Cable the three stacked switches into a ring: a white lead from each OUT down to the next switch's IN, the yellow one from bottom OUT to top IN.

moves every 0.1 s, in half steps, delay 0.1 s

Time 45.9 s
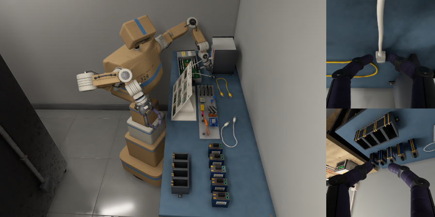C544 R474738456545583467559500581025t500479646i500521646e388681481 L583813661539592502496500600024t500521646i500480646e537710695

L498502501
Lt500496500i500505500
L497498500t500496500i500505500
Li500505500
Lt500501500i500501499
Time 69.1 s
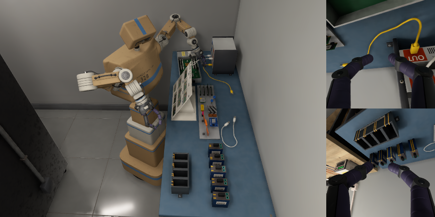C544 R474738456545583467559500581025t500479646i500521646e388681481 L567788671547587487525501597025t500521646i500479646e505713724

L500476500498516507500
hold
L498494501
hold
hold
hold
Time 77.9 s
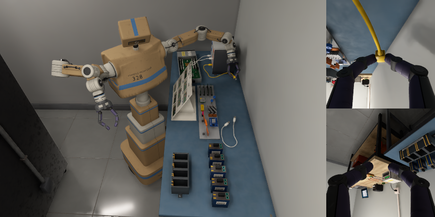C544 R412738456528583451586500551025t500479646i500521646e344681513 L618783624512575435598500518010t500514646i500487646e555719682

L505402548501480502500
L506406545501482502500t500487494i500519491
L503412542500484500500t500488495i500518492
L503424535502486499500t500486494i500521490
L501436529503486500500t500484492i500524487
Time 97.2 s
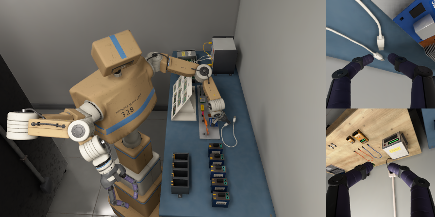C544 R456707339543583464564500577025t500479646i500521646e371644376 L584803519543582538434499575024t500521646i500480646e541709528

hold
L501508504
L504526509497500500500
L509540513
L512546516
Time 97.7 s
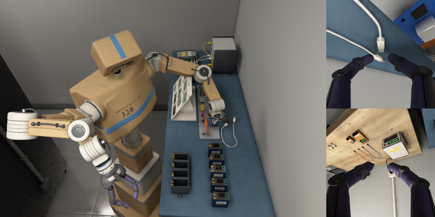C544 R456707339543583464564500577025t500479646i500521646e372644376 L585806520543582538434500575024t500521646i500480646e540710529

L511540515500498500500
L507526512
L503514508
hold
hold
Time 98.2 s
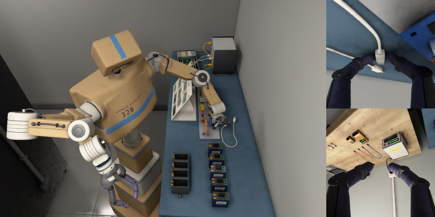C544 R456707339543583464564500577025t500479646i500521646e372644376 L588815523543582538433500574024t500521646i500480646e538717527

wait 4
L498498504
hold
hold
hold
L498500501t500495500i500504500
hold
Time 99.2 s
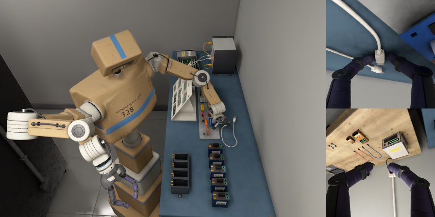C544 R456707339543583464564500577025t500479646i500521646e372644376 L588815523543582538433500575024t500521646i500480646e538717527

L500502500t500495500i500504500
Lt500494500i500504501
Li500504501
L500500500t500493499i500505500
L500498500t500492499
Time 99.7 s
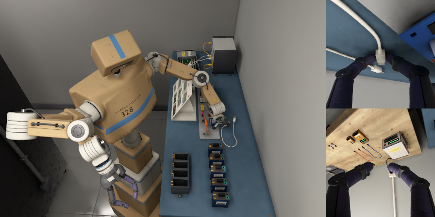C544 R455707339543583464564500577025t500479646i500521646e372644376 L588815523543582539433500574015t500517647i500485647e538718526

L500496500t500493497i500508497
L497486500t500485493i500522490
L490474497t500478488i500533481
L488460494t500485493i500525488
L489450491500502500500t500490495i500519491
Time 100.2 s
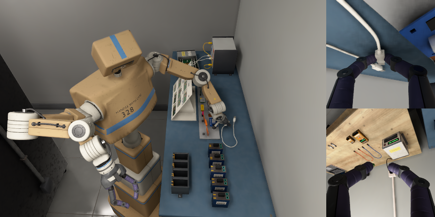C544 R456707339543583464564500577025t500479646i500521646e372644376 L587813522543582538433500575010t500513646i500487647e539716528

L495438494500508500500t500488495i500521491
L502432499500516497500
L508424504502524496500i500520491
L512418506502530496500t500485493i500523488
L516414508502534496500t500482492i500527486e507436557
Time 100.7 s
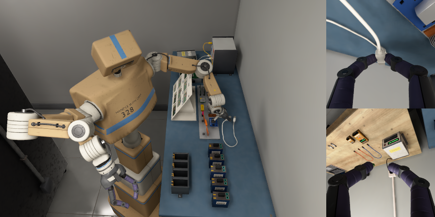C544 R456707339543583464564500577025t500479646i500521646e372644376 L587796521548581533442501582010t500514646i500487647e542704536

L519408509502536496500t500480490i500530483e502434560
L520408507502536496500t500481491i500528485
L520408507503534498500t500485494i500523489
L521404509502534496500t500483492i500526486
L520406510502536496500t500480491i500530484
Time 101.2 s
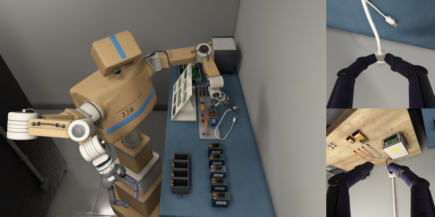C544 R456707339543583464564500577025t500479646i500521646e372644376 L593773521559579516472501596010t500514646i500487647e542688554

L519408513502536496500t500478489i500533481
L523410518502534493500t500476487i500535478e470474567
L524408527502524489500
L525408531500514483500
L527410540500508480500
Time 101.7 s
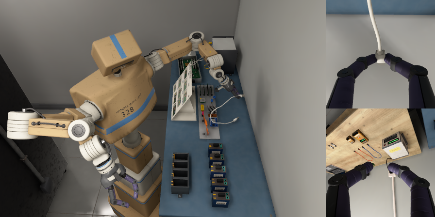C544 R456707339543583464564500577025t500479646i500521646e372644376 L600748525566575498502501600009t500513646i500487646e534680574

L527410544499506478500
L527410547499506478500
L527412547499506478500
L527416544499506478500
L524424540499506481500
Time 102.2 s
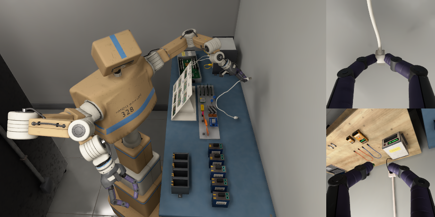C544 R456707339543583464564500577025t500479646i500521646e372644376 L608724536579561492509501600009t500513646i500487646e525683588

L520432535498504484500
L516444528499504486500
L511458522500502490500
L506468515500502493500
L500482507t500482492i500529485
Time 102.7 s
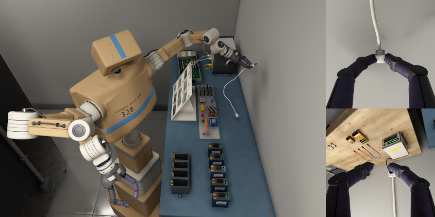C544 R456707339543583464564500577025t500479646i500521646e372644376 L614708545586550488513500599009t500513646i500487646e521686593

L497492502500500497500t500489496i500520491
L497496500t500490496i500518492
hold
hold
hold
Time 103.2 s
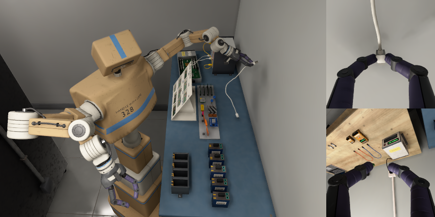C544 R456707339543583464564500577025t500479646i500521646e372644376 L615707546587549488514500599010t500514646i500487647e520686594

hold
hold
B499502500
B496506500
B493512500
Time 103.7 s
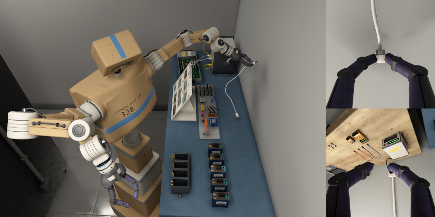C544 R456707339543583464564500577025t500479646i500521646e372644376 L615707546587549488514500599010t500514646i500487647e520686594

B489517500
B486522500
B483527500
B481532500
B478535500
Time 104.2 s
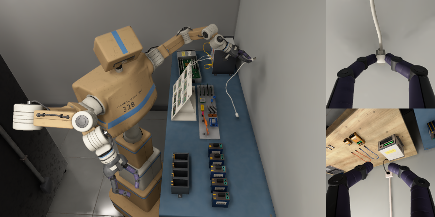C544 R456707351543583464564500577025t500479646i500521646e372644388 L615706557587548488514500599010t500514646i500487647e521687606

B476539500
B474542500
B472545499
B472546499
B470549500
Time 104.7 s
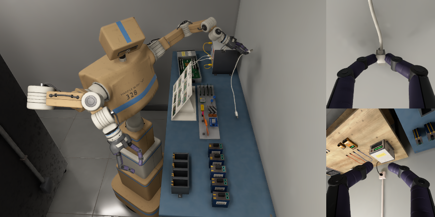C544 R458707376543583464564500577025t500479646i500521646e373644412 L616707582587549488514500599010t500514646i500487647e522686631

B469550500
B469551500
B470549500
B470548500
B471547500
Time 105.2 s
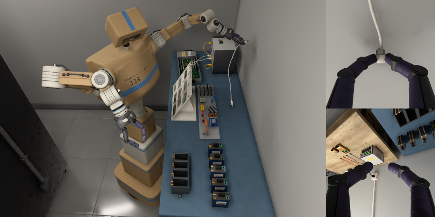C544 R459707407543583464564500577025t500479646i500521646e375644443 L618707613587548488514500599010t500514646i500487647e524686661

B472545500
B474542500
B476539500
B479535500
B481530500
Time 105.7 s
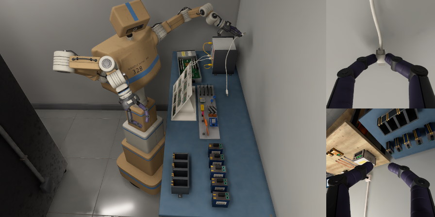C544 R461707434543583464564500577025t500479646i500521646e377644470 L620707641587549488514500599010t500514646i500487647e525686688

B484526500
B487521500
B490516499
B493511499
hold
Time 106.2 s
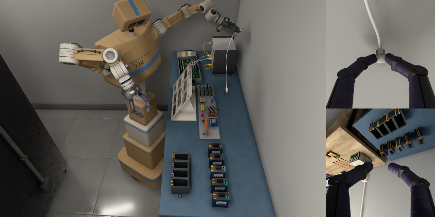C544 R461707449543583464564500577025t500479646i500521646e377644486 L621707655587549488514500599010t500514646i500487647e526686703

hold
hold
hold
hold
hold
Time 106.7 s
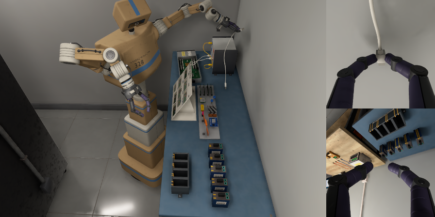C544 R461707450543583464564500576025t500479646i500521646e377644487 L621707656587549488514500599010t500514646i500487647e527686705

hold
hold
hold
L496496498
hold
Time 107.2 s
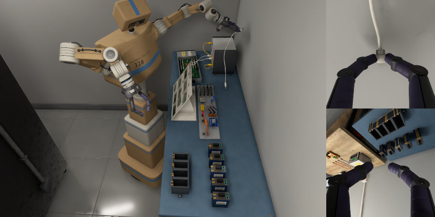C544 R461707450543583464564500577025t500479646i500521646e377644487 L621707656587549488514500599010t500514646i500487647e526686705

hold
L482490513500504500500
L466482528500506500500
R496498501 L451476541500508500500
L441476548500510500500t500487495i500520491
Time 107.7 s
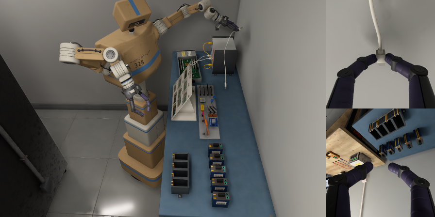C544 R461707450543583464564500577025t500479646i500521646e377644487 L618705659586549486516500599010t500514646i500487647e524689707

L429494549500512503500t500485493i500523488
L420520543501510504500t500482492i500527486
L428552523501504509500t500480490i500530483e453538524
L440578502502498513500t500478489i500533481e455516523
L449592488503494515500t500476488i500535478e459500522
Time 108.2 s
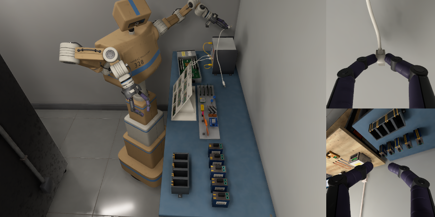C544 R461707451543583464564500577025t500479646i500521646e377644487 L600708670583551479524500597010t500514646i500488646e512701716

L453594483502494513500e466492515
L453594483502494513500
L453592487502496513500t500479490i500532481
L449592495502496513500t500484493i500525487
L444586508502494516500t500488495i500520491
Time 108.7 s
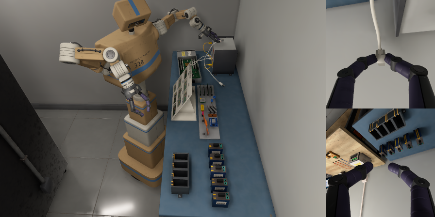C544 R461707450543583464564500577025t500479646i500521646e377644487 L588734666578561485519500598009t500514646i500488646e503701720

L442568532501494522500t500489496i500518492e464512512
L440554556501494529500
L439538576502494533500e450488517
L447528583502494533500t500486494i500521490e453466517
L460532574502496526500t500487495i500520491e461474508
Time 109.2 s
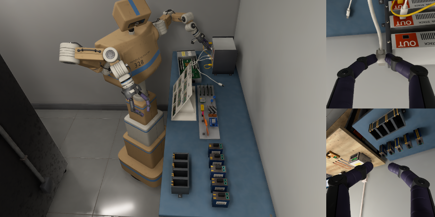C544 R461707450543583464564500577025t500479646i500521646e377644487 L573753677564576491513502599010t500515646i500488646e492702723

L476540555502498516500t500488495i500518492
L494546529500498507500
L504546509
L508534501500500500500t500485494i500521490
L504520499t500483492i500525487
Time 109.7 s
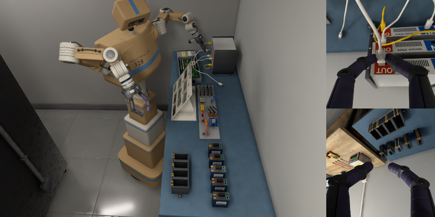C544 R461707450543583464564500577025t500479646i500521646e378643487 L568764690553585492510503599010t500515646i500488646e487700724

L502508499t500484493i500523488
Lt500488495i500518492
hold
hold
hold
hold
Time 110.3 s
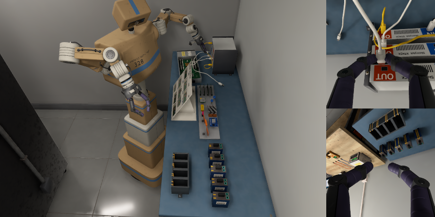C544 R461707450543583464564500577025t500479646i500521646e378643487 L569767689553585492510503599010t500514646i500487646e487700724

L497496500
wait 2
L486500515
L475506533502502499500
L464510549502504499500
L456514562502504499500
L455520577503502498500e428514496
